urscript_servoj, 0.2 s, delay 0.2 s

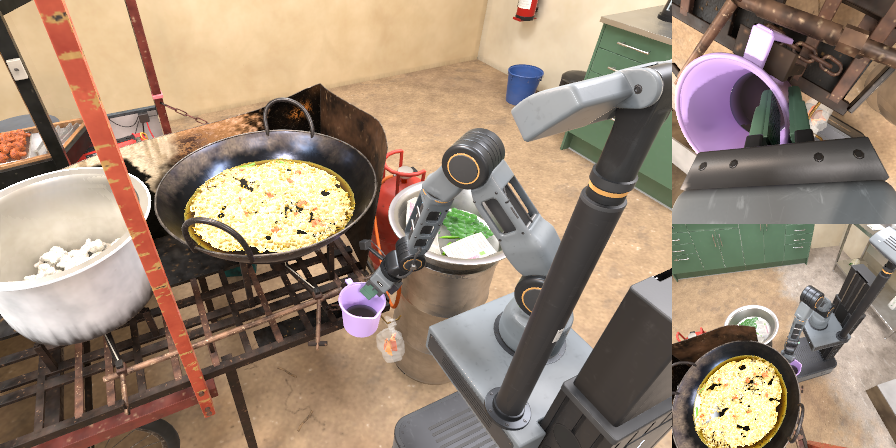R joints -28 36 131 139 22 36, 401 236 103, 31 44 -84, 59 -78 -20, 13. Torso joints 441. Camera -340 658 1064, 70 -31 -64, -41 -91 -1
servoj([-0.4928, 0.6352, 2.2891, 2.4319, 0.3867, 0.6350])
rq_move(219)
set_torso([0.441])

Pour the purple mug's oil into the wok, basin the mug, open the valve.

rq_move(252)
